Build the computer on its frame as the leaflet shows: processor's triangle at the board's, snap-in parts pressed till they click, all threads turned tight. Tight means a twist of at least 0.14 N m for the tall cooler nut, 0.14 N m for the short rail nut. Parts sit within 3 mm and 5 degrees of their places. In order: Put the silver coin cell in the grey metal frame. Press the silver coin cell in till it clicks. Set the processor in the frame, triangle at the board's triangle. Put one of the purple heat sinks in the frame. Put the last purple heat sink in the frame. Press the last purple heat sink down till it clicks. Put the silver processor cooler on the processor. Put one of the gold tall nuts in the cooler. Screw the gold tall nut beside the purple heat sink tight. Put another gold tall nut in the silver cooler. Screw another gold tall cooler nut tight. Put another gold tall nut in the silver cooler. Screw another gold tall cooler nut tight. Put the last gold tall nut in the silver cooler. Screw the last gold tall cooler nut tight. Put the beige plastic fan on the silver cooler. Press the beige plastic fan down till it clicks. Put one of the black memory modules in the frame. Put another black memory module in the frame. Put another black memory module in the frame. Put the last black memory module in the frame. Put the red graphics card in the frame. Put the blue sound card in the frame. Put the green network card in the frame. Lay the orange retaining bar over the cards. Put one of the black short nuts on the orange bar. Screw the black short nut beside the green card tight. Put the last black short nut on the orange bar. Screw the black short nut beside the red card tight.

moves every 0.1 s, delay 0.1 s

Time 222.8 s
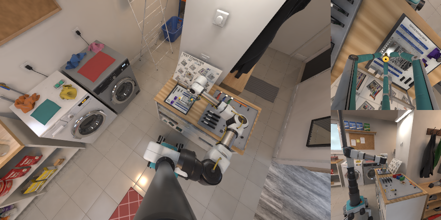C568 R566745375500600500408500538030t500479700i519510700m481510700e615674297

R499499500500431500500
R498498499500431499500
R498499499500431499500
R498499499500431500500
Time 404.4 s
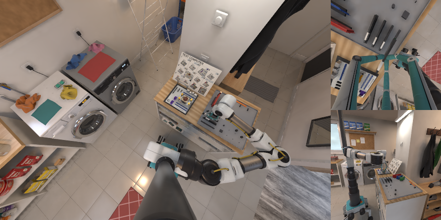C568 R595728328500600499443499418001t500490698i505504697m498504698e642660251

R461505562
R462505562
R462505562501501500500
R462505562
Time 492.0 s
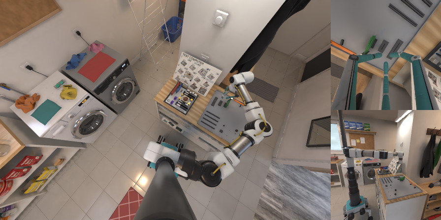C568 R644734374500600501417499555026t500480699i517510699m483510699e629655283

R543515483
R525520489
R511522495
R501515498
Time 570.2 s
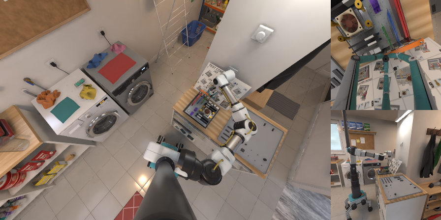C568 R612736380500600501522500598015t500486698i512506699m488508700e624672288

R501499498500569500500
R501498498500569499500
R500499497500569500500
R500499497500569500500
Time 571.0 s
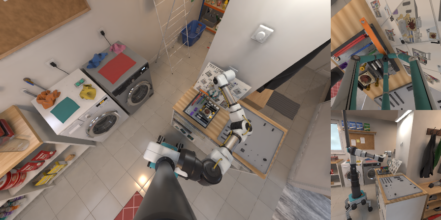C568 R612736379500600500595500469016t500485699i512506699m487507699e621678288

R499499498500478499500t500499500i501502500m498501500e502495500
R499498499500446499500t500499500i500502500m497501500
R499498499500435499500t500495500i505504500m494503500
R498498499500432500500t500494500
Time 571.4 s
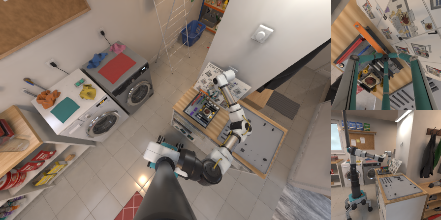C568 R612736379500600500596500472022t500482700i514508700m485509700e621677288

R498498500500431500500t500496500e503490500
R498499499500431500500t500500499m499500500
R499499500500431500500t500501500
R499499499500432500500
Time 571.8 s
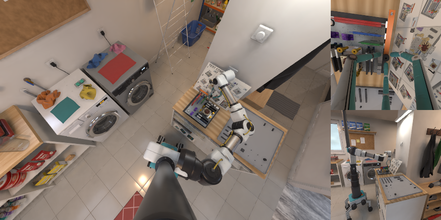C568 R612736379500600500586500552032t500477699i519511700m481511700e623674288

R499498499500432500500e502491502
R498498499500431499500
R498498500500431499500
R498499499500431500500
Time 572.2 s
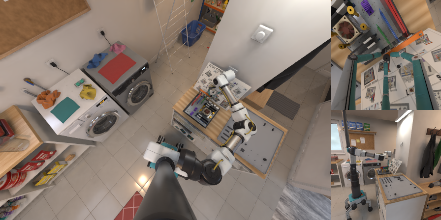C568 R612736379500600500520500598032t500477700i519511700m480511700e623671288

R498499500499431500500
R499498499500431500500e502492500
R498498500500431499500
R499498499500432499500
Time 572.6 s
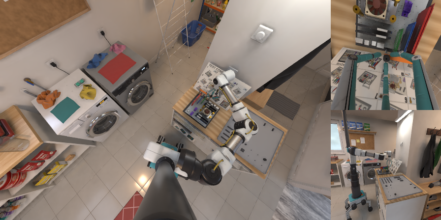C568 R612736379500600500440500580032t500477700i519511700m480511700e624670288

R498499499500431499500
R499499499500431500500
R499498499500431500500e501493501
R499498499500432500500
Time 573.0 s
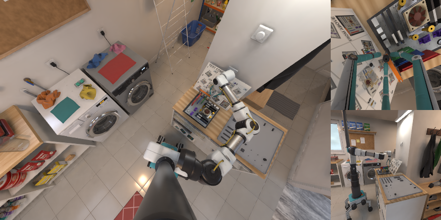C568 R612736379500600500400500510032t500477700i519511700m480511700e624668288

R498498500500432500500
R498499499500431499500
R499499499500431499500t500503500i497498500m503499500
R499499499500431499500t500505500i495497500m505497500e501494500
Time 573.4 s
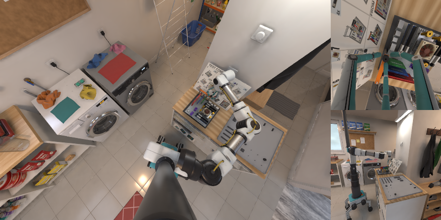C568 R612736380500600500426500433032t500477700i519511700m480511700e625666288

R499498499500435500500t500505500i495497500
R499498499500454500500t500505500i495497500m504497500
Rt500505500i495497500m505497500
Rt500500499i495497500m501500500
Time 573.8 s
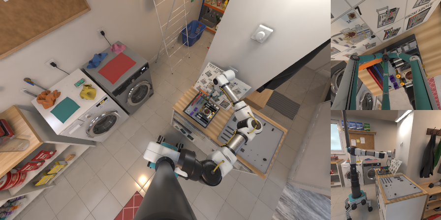C568 R612736379500600500492500400020t500483700i513507700m485508700e625664288

Rt500503499i496498499m504498499
Rt500510497i490494495m511494495
R498499500500503500500t500513496i487492494m515491494
R498499500500517500500
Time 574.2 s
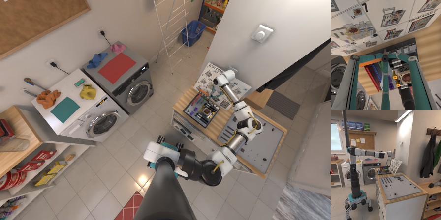C568 R612736379500600500499500400017t500484699i511506700m486508700e625664288

R498498500500534500500m513491495
R498498499500547500500m512490495
R498498499500552500500e499503501
R498498500500552500500
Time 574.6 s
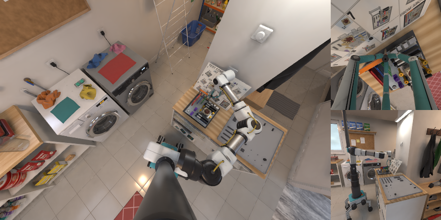C568 R612736379500600500467500406016t500485699i511506699m487508699e625665288

R499498500500552500500
R499498500500552500500
R499498500500553500500t500512497i485490494m514488494e499502500
R499498500500553499500t500513496i483489493m516486493
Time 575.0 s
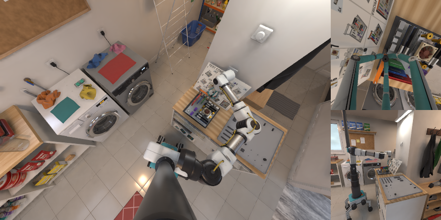C568 R612736379500600500417500444016t500485699i511507699m487509699e624666288

R499498500500553499500t500515495i481488491m517485492
R500498500500553499500
R500498500501553500500
R500498500501552500500t500514495e500503500
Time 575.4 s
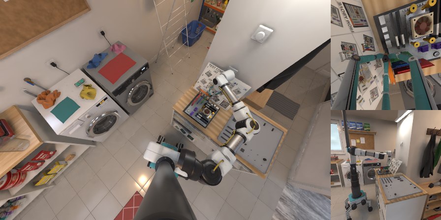C568 R612736379500600499400500505015t500486699i510507699m487508699e624667288

R500498499500552500500
R500498500500552500500
R501498499500553500500
R501498499500553500500
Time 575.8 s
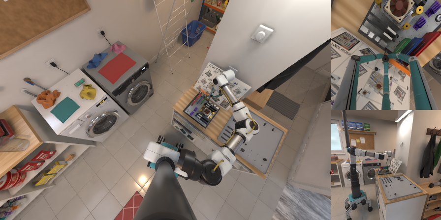C568 R612736379500600500422500563015t500486699i510507699m488508699e624668288

R501498499500553499500i482487491m516484492e498503502
R501498499500553499500
R501498498500553499500
R501498498500553500500
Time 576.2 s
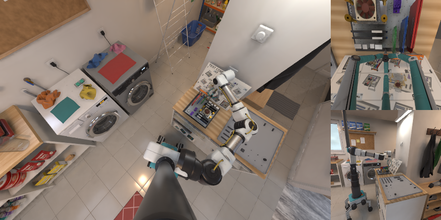C568 R612736379500600500475500597015t500485699i511506699m488508699e624670288

R501498498500553500500
R501498498500552500500e499504499
R500498497500552500500
R500498497500553500500
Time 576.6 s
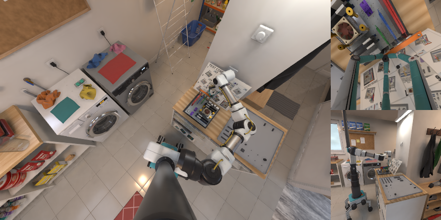C568 R612736379500600500538500593015t500485699i511506699m488508699e623672288

R500498497500553500500
R500498497500553500500i481488491m515483492
R500498497500552500500e498504502
R499498497499552500500
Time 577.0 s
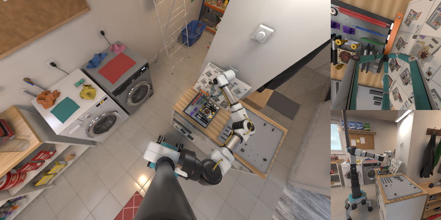C568 R612736379500600501585500552015t500485699i511506699m488508699e623674288

R499498497499553500500
R499498497500553500500
R498498497500553499500t500511497i486491494m511488495
R498498497500552500500t500504499i495497499m504496499e497506502
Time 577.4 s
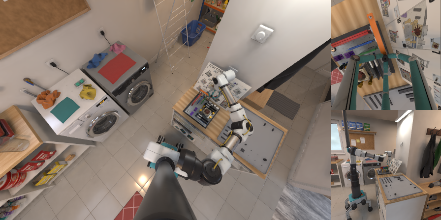C568 R612736379500600500600500491015t500484699i511506699m488507699e622676288

R498498498500545500500t500500499i500501500m500501500
R498498498500511500500t500500499i501501500m499501500
R498499499500473499500t500499500i501502500m498501500
R498499499499445499500t500499500i501502500m497501500
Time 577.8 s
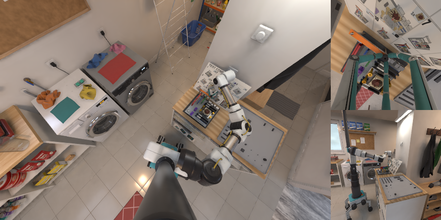C568 R612736379500600501583500444019t500482699i513506700m487509700e621678288

R498499499499434500500t500495500i506504500m495503500e503489501
R498498500500432500500t500495500i507503499
R499498500500431500500m497501500
R499499499500431500500t500500501i501501500
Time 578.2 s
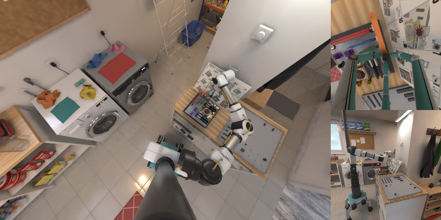C568 R612736379500600500599500513030t500477699i518510700m482511700e622675288

R499498499500431500500
R498499499500431500500t500501500e503491499
R498498499500431500500
R499498499500432499500
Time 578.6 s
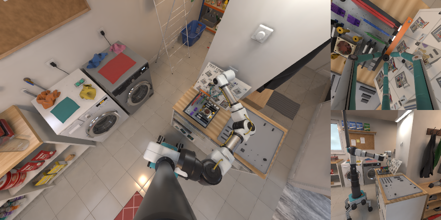C568 R612736379500600500557500582032t500477700i519511699m481511700e623673288

R499498500500432500500
R499499499500431500500e501493502
R498499500500431500500
R498499499500431499500
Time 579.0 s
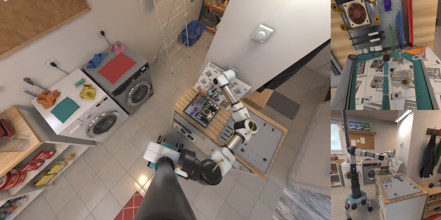C568 R612736379500600500478500598032t500478699i519511699m481511700e624670288

R498499499500431499500
R499498499500431499500e501493502
R499498499500431500500
R499498499500432500500
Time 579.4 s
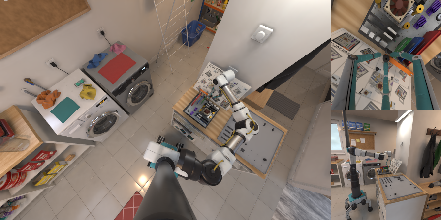C568 R612736379500600500413500549031t500478699i519511699m481511700e624668288

R498499499500432500500
R498499500500431499500e500494502
R499499500500431499500
R499498499500431500500
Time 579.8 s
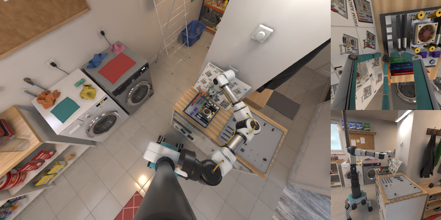C568 R612736379500600500405500469031t500478699i519511699m481511700e624666288

R499498499500431500500t500503500i498498500m503498500
R499498499500431500500t500505500i496497500m505497500
R498498499500435499500t500505500i496498500e500495502
R498499499500455500500t500505500i496498500m505497500
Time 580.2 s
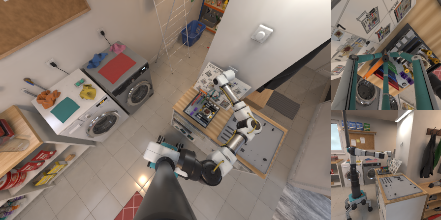C568 R612736380500600500460500408026t500481699i517510699m484509700e625665288

R499499499500477500500t500505500i496498500m505497500
R499499499t500500499i496498500m501500500
Rt500500499i496498500
Rt500503499i499499499m504498498
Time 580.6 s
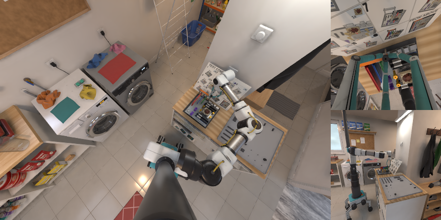C568 R612736380500600500499500400019t500484700i513507700m486507701e625664288

R498499499500503500500t500509498i493496497m512494496
R498498499500517500500t500513497i487493495m517491494
R499498499500534500500t500513496m516491494
R499498499500547500500t500512496
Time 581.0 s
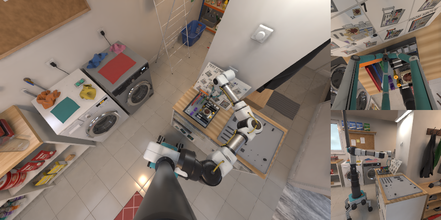C568 R612736379500600500493500400016t500485699i512506699m487507700e625664288

R499498499500552499500i486495495m514489494e499502500
R499498499500552499500
R499498499500552500500
R499498499500553500500t500510497m513488494
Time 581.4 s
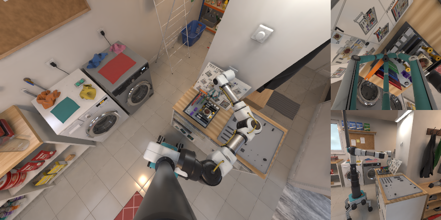C568 R612736379500600500439500421016t500486699i512506699m488508700e625665288

R499498499500553500500i485496495m513487494
R499498499500553500500e499502501
R499498499500553500500
R499498499500553500500
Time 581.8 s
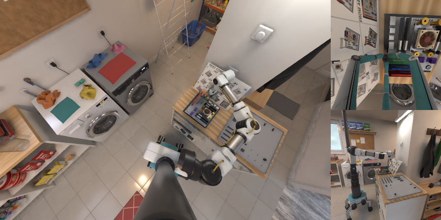C568 R612736379500600500404500473015t500486699i513505699m488509700e624667288

R499499499500485500500t500510497i483498494m513484493
Ri482499494m512482493
Rt500510497i482500494m512481493
Ri484497495m514484494
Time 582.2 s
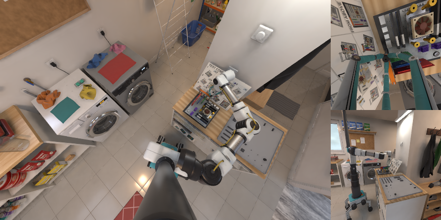C568 R612736379500600500401500488015t500486699i511506699m487508700e625667288

Ri486496495m515487493
Rt500505498i493497497m509493496
R498498501500498500500t500501500i499500500m501499500
R498498501500496500500t500499500i501500500m499500500
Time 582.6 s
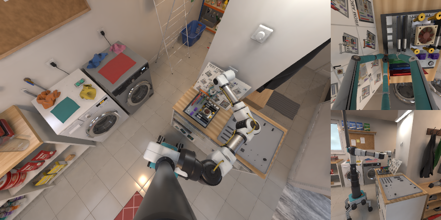C568 R612736379500600500403500475016t500486699i510508699m485507700e625667288

R498498500500492500500t500498500i501501500m499500500
R498499500500492500500t500498500i501501500m499500500
Rt500497500i502501500m498501500
Rt500496500i503502500m497502500
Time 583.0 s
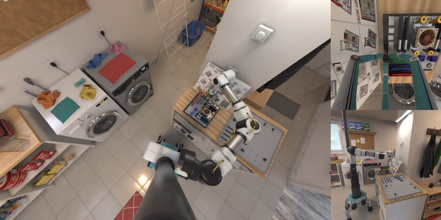C568 R612736379500600499405499468020t500484699i512509699m484508700e624667288

Rt500497500i503501500
Ri503501500m499501499
hold
Rt500499500i502500500m501501499
R498498499501500499500
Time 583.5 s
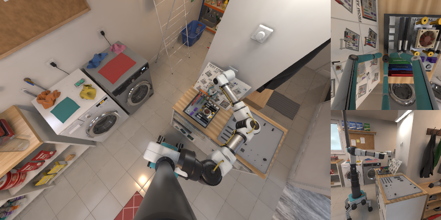C568 R612736380499600499406499467028t500480699i517511699m481510700e624667288

Rt500504500i497497500m505498500
Rm504498500
Rt500504500i496498500m504498500
Rt500504500i496498500m504498500
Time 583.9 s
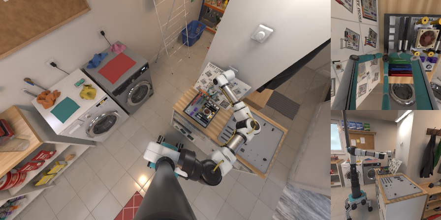C568 R612736380500600500406500466022t500483699i515509699m485509699e625667288

Rt500499500i496498500
Rt500501500i500499500m501499500
Rt500507498i492496497m508495497
Rt500514495i484491493m517490493
Rt500518493i478487489m523487489
Ri478487490m523487490
Rt500511496i485492494m517491493
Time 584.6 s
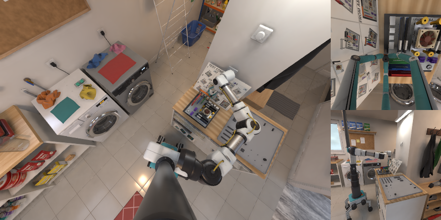C568 R612736379500600500406500467015t500486698i511507699m487507699e624667288

hold
Rt500510497i486492495
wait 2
R499498499500507500500
R499498499500515500500
R499498499500521500500
R499498499500523500500i484494494
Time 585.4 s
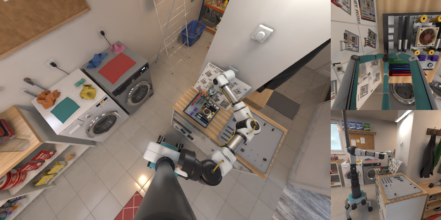C568 R612736379500600500404500474016t500486698i512506699m487508699e624667288

R499498499500522500500
R498498500500520500500i483496494m515488494
R498498500500517500500
R498498500500516500500t500510496i480497493m514485493
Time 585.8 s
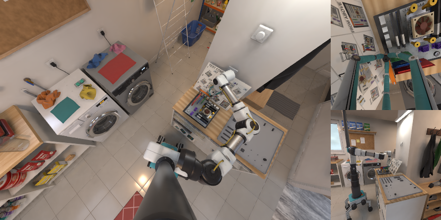C568 R612736379500600500400500500015t500487698i513504699m489510699e624668288

R498498500500515500500t500512496i477497492m515483492e500497500
R498498500500515500500t500514495i474497491m517481491
R499498500500515499500t500515495i473497490m518480490
R499498500500515499500
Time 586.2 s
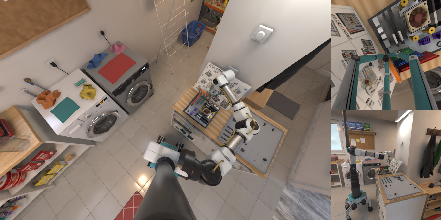C568 R612736380500600500402500518015t500487698i513504699m490510699e624667288

R498498500500512500500i473499490m517479490
R498498500501509500500
R499498500501507500500
R499498501500506500500i472501490m516477490
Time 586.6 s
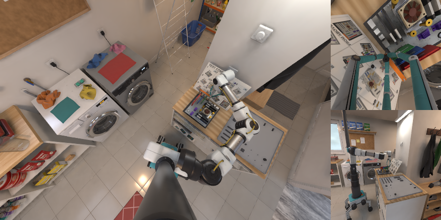C568 R612736380500600500406500533015t500487698i513504699m490511699e624668288

R499498501500505500500
R498498501500505500500
R498498501500505500500i471502490m515477490
R499498501500505500500
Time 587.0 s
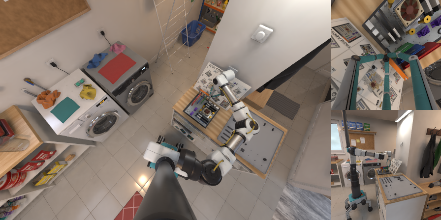C568 R612736380500600500408500539015t500487698i513504699m489510699e624668289

R499498501501505500500
R499498501501506500500t501514495m515476490
R499498501501506499500
R499498501500506499500
